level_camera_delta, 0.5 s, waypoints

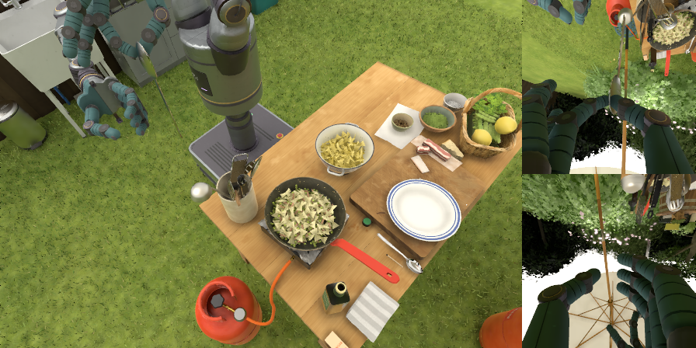R -475 619 596, 62 0 -78, 78 0 62, 35, tips 0 -33 232, 37 30 235, 0 30 235, -37 30 235. L -323 377 603, 6 65 -75, 96 17 23, 0, tips 0 15 229, 37 -124 232, 0 -9 231, -37 -125 232. Camera 1091, -9 84 54, 99 10 0

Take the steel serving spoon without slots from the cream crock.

R625502546499498501499t500500500i500500499m500500499r500500499 L501499500t500480490i500500500m500533482r500500500
